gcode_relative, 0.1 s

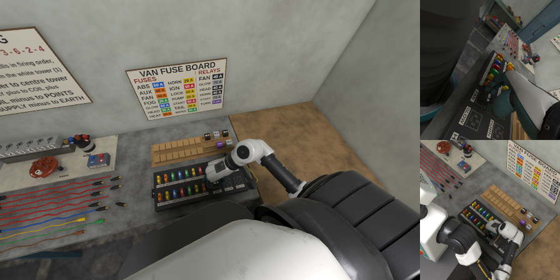R 263 -157 68, 2 1 -100, 21 98 1, 23, tips 15 27 124, 24 65 125, 6 65 125, -11 42 56, -22 42 51. Base. Head -25 55. Camera 54 -35 720, 52 -24 -82, -42 -91 0

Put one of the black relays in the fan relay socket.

G91 G1 X0.0 Y0.0 Z0.0 A0.0 B0.0 C0.0 S8.1
